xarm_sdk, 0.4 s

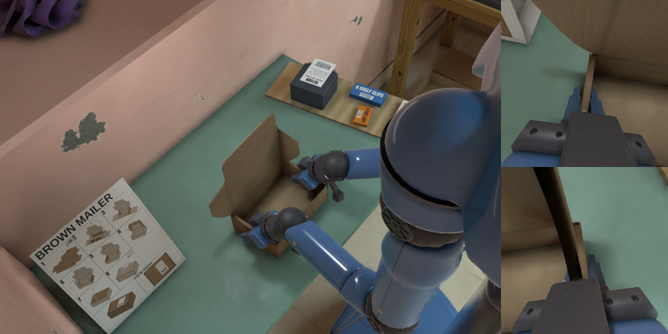R 476 -89 29, 59 -10 -80, -3 -99 10, 18. L 482 145 30, 60 7 -80, -3 -99 -11, 18. Base. Camera 22 555 1195, 41 -41 -81, -80 -60 -10
right.set_servo_cartesian([475.6, -89.0, 29.0, 173.0, -36.0, 2.1])
right.set_gripper_position(165)
left.set_servo_cartesian([482.4, 144.6, 30.3, -172.2, -36.5, -6.4])
left.set_gripper_position(159)
base.move(0.0, 0.0, 0.0)

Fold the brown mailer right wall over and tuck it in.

right.set_servo_cartesian([479.0, -87.2, 19.1, 171.5, -37.6, 2.2])
right.set_gripper_position(311)
left.set_servo_cartesian([487.1, 145.9, 23.9, -171.1, -37.8, -7.1])
left.set_gripper_position(304)
base.move(-0.1, 0.1, 0.1)
